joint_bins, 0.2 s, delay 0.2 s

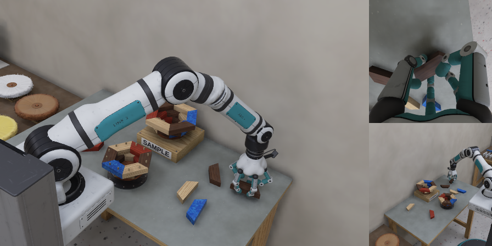R joints 32 59 73 0 47 142, 615 -340 36, 0 0 -100, -99 -11 0, 42, tips 0 -26 152, 26 -8 108, 18 25 150, -18 25 150, -25 -9 108. Torso joints 756. Base. Camera -457 -633 1048, 72 38 -58, 52 -85 8

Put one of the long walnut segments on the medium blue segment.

125 116 143 128 125 86 45 128 128 128 128 128 128 128 128 128 128 128 128 128 128 128 128 128 128 128
